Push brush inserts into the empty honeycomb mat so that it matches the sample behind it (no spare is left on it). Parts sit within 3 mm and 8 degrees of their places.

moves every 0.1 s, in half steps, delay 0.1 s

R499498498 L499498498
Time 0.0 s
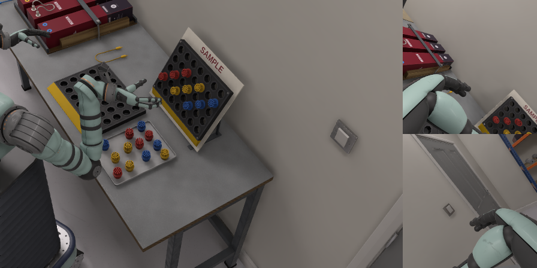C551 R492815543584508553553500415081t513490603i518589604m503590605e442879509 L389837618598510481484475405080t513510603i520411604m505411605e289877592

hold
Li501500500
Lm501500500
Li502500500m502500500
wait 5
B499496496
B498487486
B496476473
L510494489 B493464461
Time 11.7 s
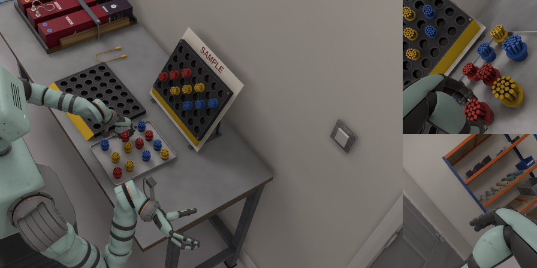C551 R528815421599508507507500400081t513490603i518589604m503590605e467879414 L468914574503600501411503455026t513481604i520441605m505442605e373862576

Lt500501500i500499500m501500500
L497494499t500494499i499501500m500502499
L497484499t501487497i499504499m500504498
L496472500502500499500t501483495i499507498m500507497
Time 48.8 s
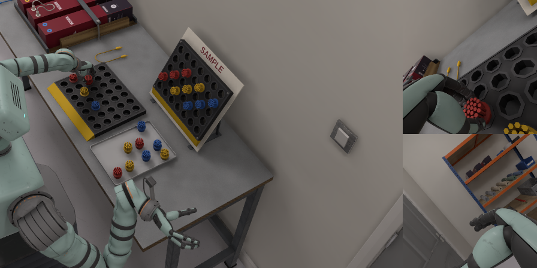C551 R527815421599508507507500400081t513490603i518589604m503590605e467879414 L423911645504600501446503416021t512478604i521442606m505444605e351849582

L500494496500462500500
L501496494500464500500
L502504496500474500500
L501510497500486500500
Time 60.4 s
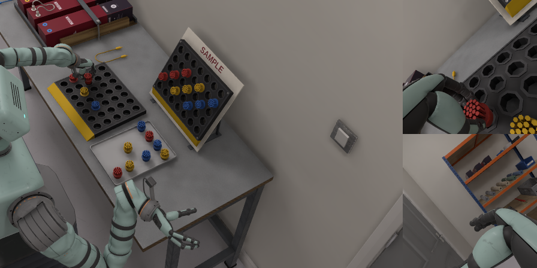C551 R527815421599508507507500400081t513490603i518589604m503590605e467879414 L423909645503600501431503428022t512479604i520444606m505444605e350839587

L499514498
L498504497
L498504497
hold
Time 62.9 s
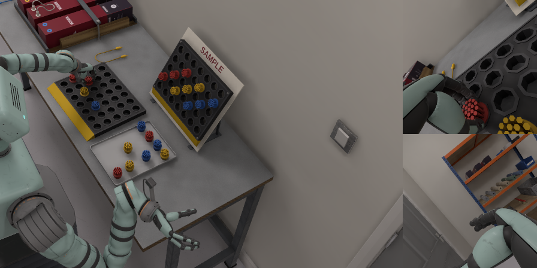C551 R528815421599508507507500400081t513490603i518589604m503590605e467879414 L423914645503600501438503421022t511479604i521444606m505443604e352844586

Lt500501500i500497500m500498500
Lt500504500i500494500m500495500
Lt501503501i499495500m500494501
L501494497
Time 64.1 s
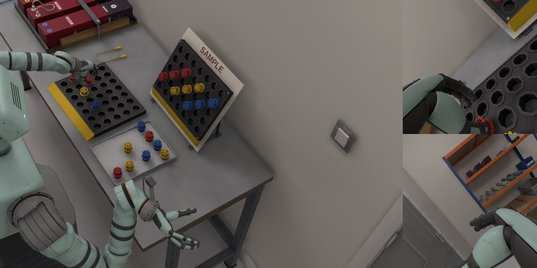C551 R527815421599508507507500400081t513490603i518589604m503590605e467879414 L427901636509598518433519428035t513485605i520437606m506436605e343840584

L550484399526516486500
L548492398522516486500
L548498398514516489500
L548498398507516493500e518548472
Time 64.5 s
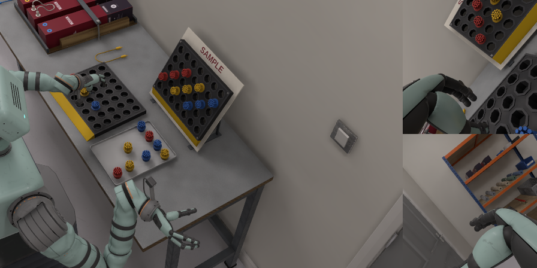C551 R528815421599508507507500400081t513490603i518589604m503590605e467879414 L439897616521591536428539443037t513485605i520436606m506436605e340854576

L550498399501516497500e528532484
L552498400489518502500
L553498402482518509500
L553498404478516514500
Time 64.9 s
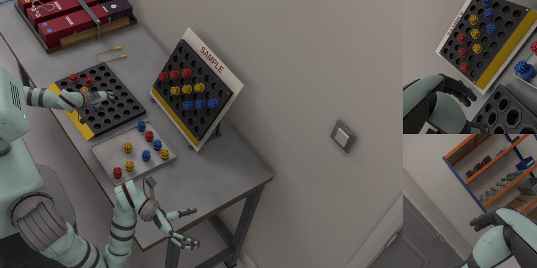C551 R527815421599508507507500400081t513490603i518589604m503590605e467879414 L450897594528590533423541452037t513485605i520436606m506436605e346862572

L553496404476516518500e572510509
L551498406476516522500
L548502412477516524500
L543506423479514523500
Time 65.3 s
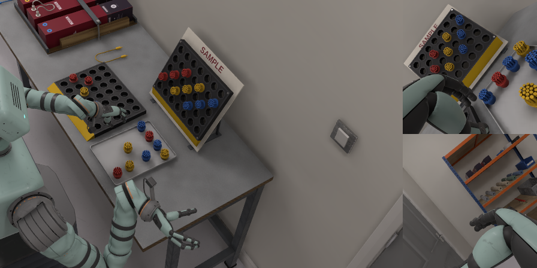C551 R528815421599508507507500400081t513490603i518589604m503590605e467879414 L462897573518597515413522456037t513485605i520436606m506436605e361865573

L532508442486510519500
L518510465491506513500
L506508484495504508500
L501502494
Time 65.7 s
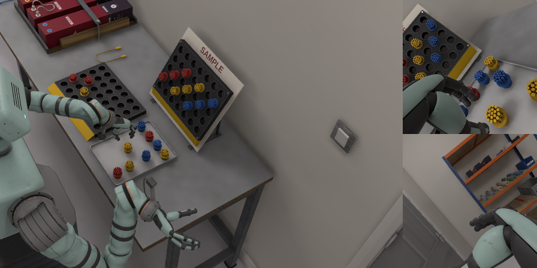C551 R528815421599508507507500400081t513490603i518589604m503590605e467879414 L469900560504600503408505461037t513485605i520436606m506436605e374867571

hold
hold
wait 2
L497498499
L497500502
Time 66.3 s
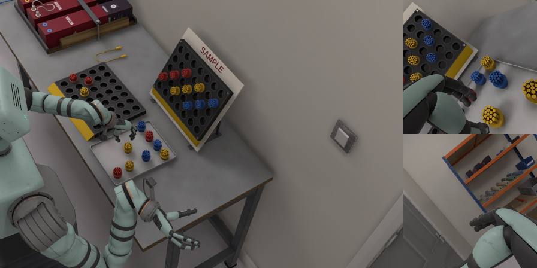C551 R528815421599508507507500400081t513490603i518589604m503590605e467879414 L469900559503600502408503462037t513485605i520436606m506436605e375867571

hold
hold
hold
L504508500
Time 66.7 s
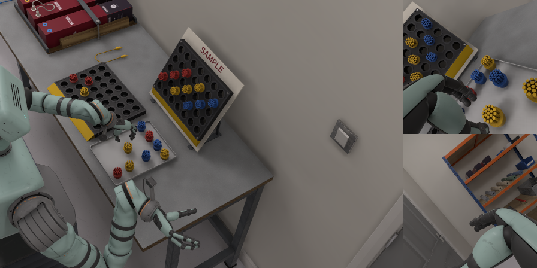C551 R528815421599508507507500400081t513490603i518589604m503590605e467879414 L469901560503600502408503462037t513485605i520436606m506436605e375867571

L511520502497500499500
L511532502
L508540502
L504540500
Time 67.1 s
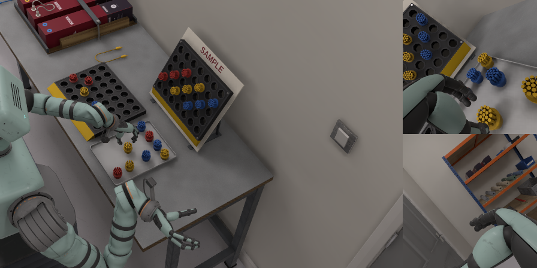C551 R528815421599508507507500400081t513490603i518589604m503590605e467879414 L471907560503600501408503462037t513485605i520436606m506436605e376868570

L500532500t500497500i500504500m500503500
L497520499t500494500i500506500m500505500
L497510499i500507500m500505500
Lt500495500i500507500m500506500
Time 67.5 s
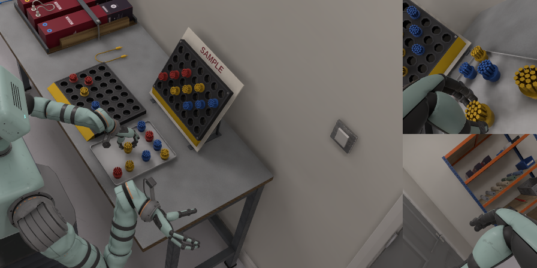C551 R528815421599508507507500400081t513490603i518589604m503590605e467879414 L472913560503600501408503462029t513482605i520441606m506439605e376870567

Lt500495500i500507500m500505500
L499498498t500501500i499501500m500506500
Lt500495499i499504499m500502499
L499496498t501488497i499507498m499503498
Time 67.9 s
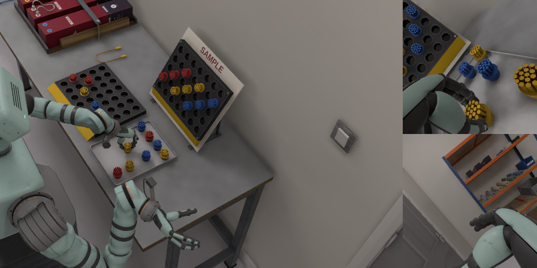C551 R528815421599508507507500400081t513490603i518589604m503590605e467879414 L472914560503600501408503462025t513482605i520444606m506444606e376870567

L497484499t501483495i499508497m499505497
L497470502501500497500t501484496
L491454513506496491500t502484496i499509497m500506498
L481442526511492484500m500507498e469490515
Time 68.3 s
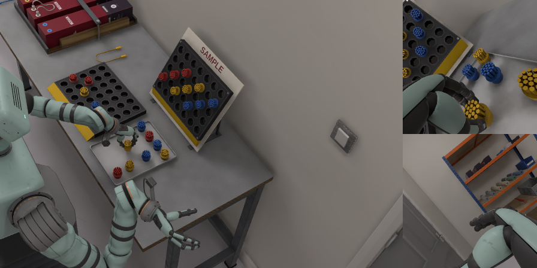C551 R528815421599508507507500400081t513490603i518589604m503590605e467879414 L471910561505600502408505462022t512479604i520445605m505444605e376870568

L468444547517488478500t502483496i498510498e450488518
L458454565520486475500t502483495i498510497e436488515
L454466580523486476500e429486512
L451480586524484478500e429486505
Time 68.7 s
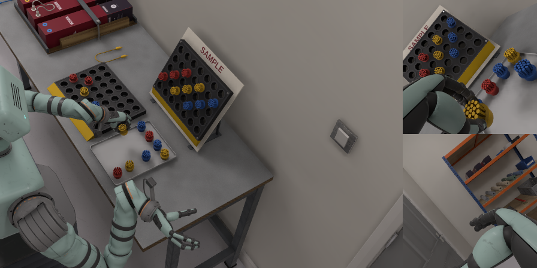C551 R528815421599508507507500400081t513490603i518589604m503590605e467879414 L465899573520597515414525456022t513479604i521445606m505444605e365867571

L450490589521484482500
L450494589520484487500
L451498591508484497500
L452500592494484509500e476456530
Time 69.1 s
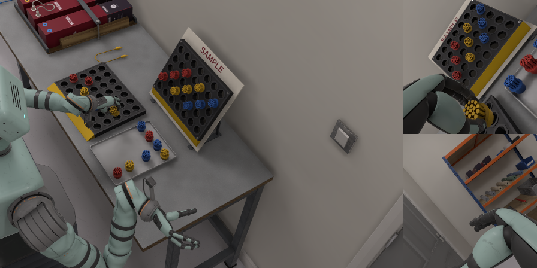C551 R527815421599508507507500400081t513490603i518589604m503590605e467879414 L454897593528591532423541451022t513479604i521445606m505444605e351864572

L453502594485484514500e487444539
L455502593479484516500e494440539
L457508589476484518500
L459516584473486517500
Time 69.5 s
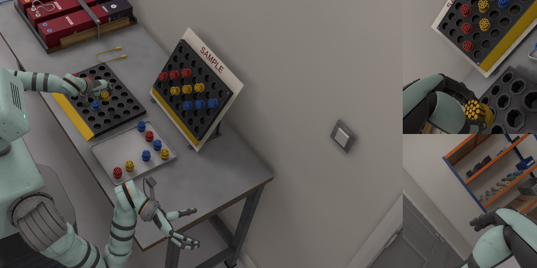C551 R528815421599508507507500400081t513490603i518589604m503590605e467879414 L444899614515596522426526438022t513479604i521445606m505444605e347853579

L468524568475488513500
L477530550479490511500
L487528525484494508500
L494518506492496505500
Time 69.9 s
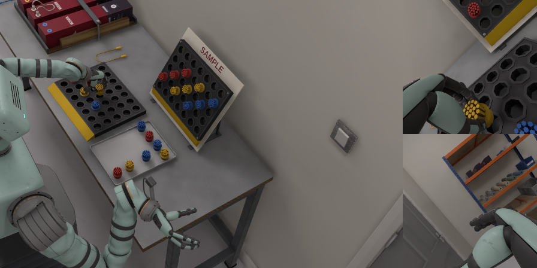C551 R527815421599508507507500400081t513490603i518589604m503590605e467879414 L437905627504600505430507429022t513479604i521445606m505444605e350845584

L499508498
hold
hold
L499496498
hold
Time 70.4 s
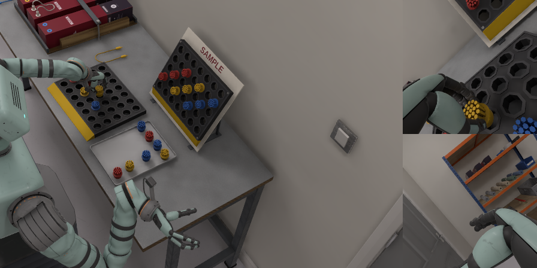C551 R527815421599508507507500400081t513490603i518589604m503590605e467879414 L437907627503600503431504428022t513479604i521445606m505444605e352846584

L501502497
L500508496
L498516497500500500500
L499522498
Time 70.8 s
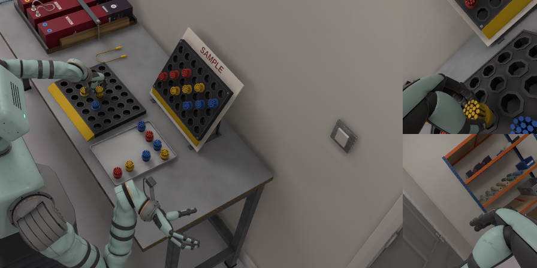C551 R528815421599508507507500400081t513490603i518589604m503590605e467879414 L437909627503600503431504428022t513479604i521445606m505444605e352847584

L501514497
L499502498500500500500
hold
hold
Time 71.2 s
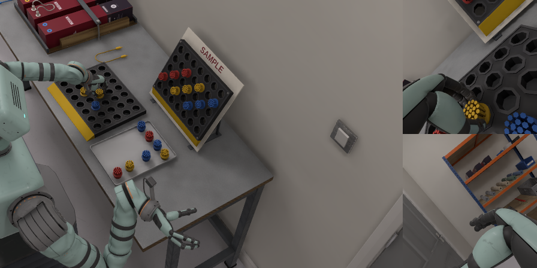C551 R528815421599508507507500400081t513490603i518589604m503590605e467879414 L437912627503600502431503428022t513479604i521445606m505444605e353849583

hold
hold
L500496496
L500494496
hold
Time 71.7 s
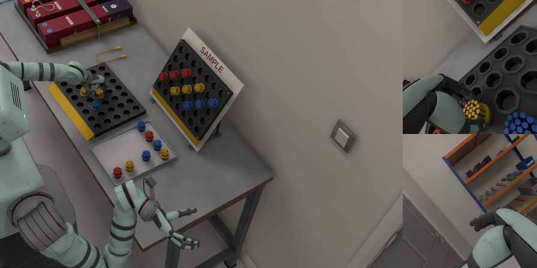C551 R528815421599508507507500400081t513490603i518589604m503590605e467879414 L437912627503600502431504428022t512479604i521445606m505444605e353848583

hold
hold
L501488497500498500500
L500480496500494500500
L500484496500480500500
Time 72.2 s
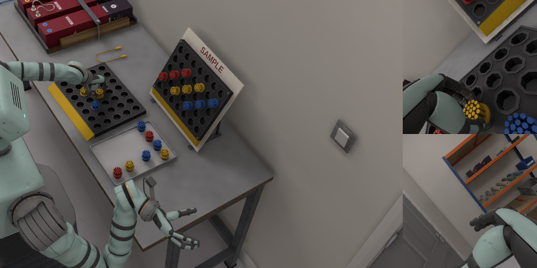C551 R527815421599508507507500400081t513490603i518589604m503590605e467879414 L437912627503600502432504427022t512479604i521445606m505444605e353848583

L501492497500468500500
L501496497500462500500
L501498497500464500500
L501504497500474500500
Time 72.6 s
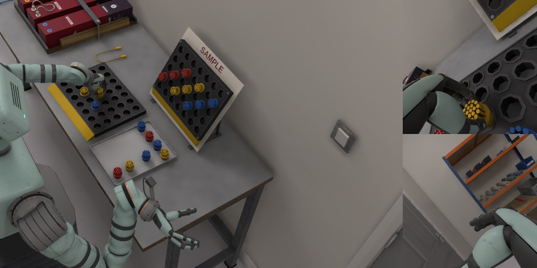C551 R527815421599508507507500400081t513490603i518589604m503590605e467879414 L437910627502600503448503415022t512479604i521445606m505444605e355851582

L501512497500486500500
hold
L498502497
hold
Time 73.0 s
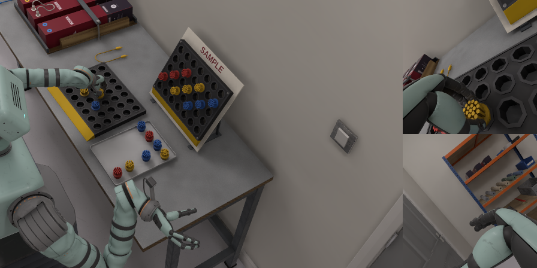C551 R528815421599508507507500400081t513490603i518589604m503590605e467879414 L437912627502600503459503409022t512479604i521445606m505444605e357854581

hold
L500482496
L500466496i498511497
L502452489505504497500
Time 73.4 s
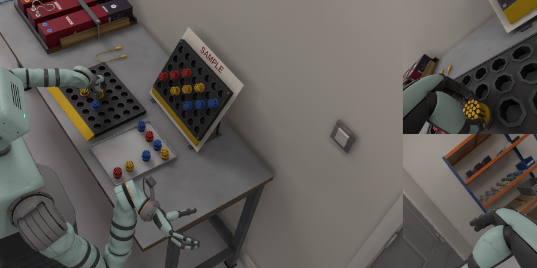C551 R528815421599508507507500400081t513490603i518589604m503590605e467879414 L437911627502600503459503409022t512479604i521445606m505444605e357854581

L508444479513508494500e481482507
L516450459518514491500
L525460439523520488500
L534470426525522487500
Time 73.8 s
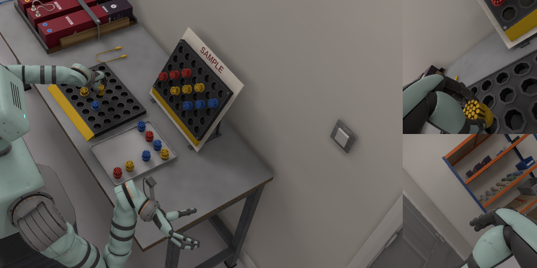C551 R527815421599508507507500400081t513490603i518589604m503590605e467879414 L439901622506599511454513412022t512479604i521445606m505444605e353851582

L536480420525522487500
L539488413525524487500
L541494408523526488500e506532480
L542496406515528490500
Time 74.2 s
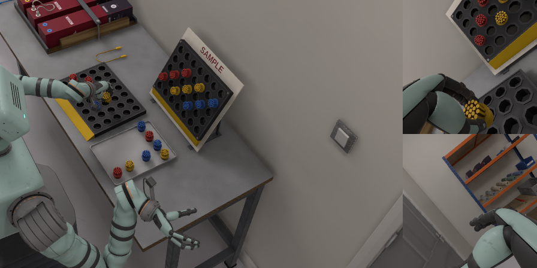C551 R528815421599508507507500400081t513490603i518589604m503590605e467879414 L448897606519594527442533426022t512479604i521445606m505444605e351858577

L547496406507528496500
L546498409496526505500
L545502412487526513500e548504505
L544506417482526516500e556496509
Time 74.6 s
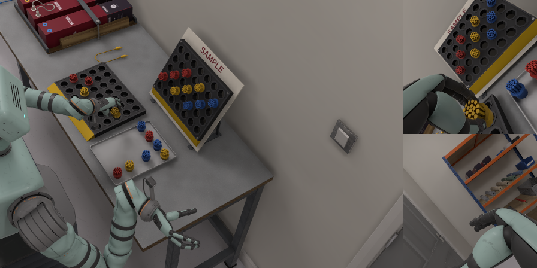C551 R527815421599508507507500400081t513490603i518589604m503590605e467879414 L458896586527592528429539441022t512479604i521445606m505444605e356863574

L543510423480526520500
L537520429481524522500
L533528436482522521500
L526534452484520520500
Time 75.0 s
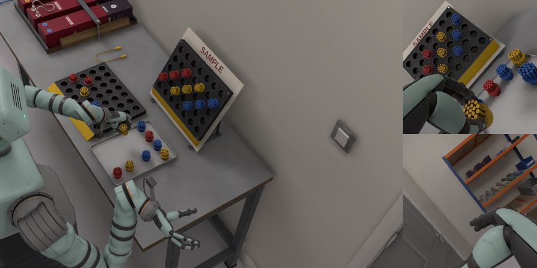C551 R528815421599508507507500400081t513490603i518589604m503590605e467879414 L468900568517598511415520451022t512479604i521445606m505444605e369864575

L517536470486516519500
L508538483490510511500
L502538492494506506500
L501526497
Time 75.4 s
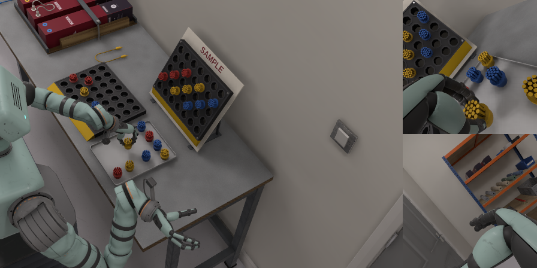C551 R528815421599508507507500400081t513490603i518589604m503590605e467879414 L472909560505600500408504461022t512479604i521445606m505444605e377864574

L499514498t503487497i498509498m500506498
L499506498t501496499i499503499m500502499
Lt500501500i500499500m500499500
Lt499501500m500498500
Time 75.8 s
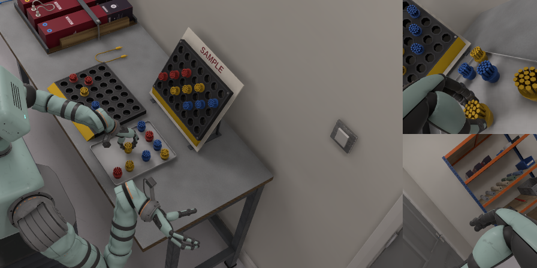C551 R528815421599508507507500400081t513490603i518589604m503590605e467879414 L472914560504600498408503462023t513480604i520445606m505444605e377865573

Lt499501500i500498500m500498500
Lt500502500i500498500m500497500
Lt500505500i500493500m500495500
Li500493499m500495500
